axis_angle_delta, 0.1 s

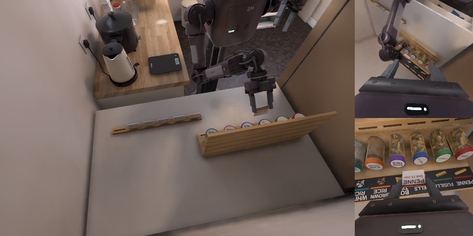R 596 -97 237, 74 -1 -67, 7 100 6, 61. L 333 68 412, 47 -45 -76, -9 83 -54, 80. Base. Camera 884 -531 862, -49 10 -87, 28 96 -4

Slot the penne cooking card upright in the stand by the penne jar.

right position: -0.5 5.1 -1.7; rotation: 0.53 0.79 0.29 1.0; gripper: 5.6
left position: 0.0 0.0 0.0; rotation: -0.36 0.90 -0.26 0.1
base: 0.0 0.0 0.0
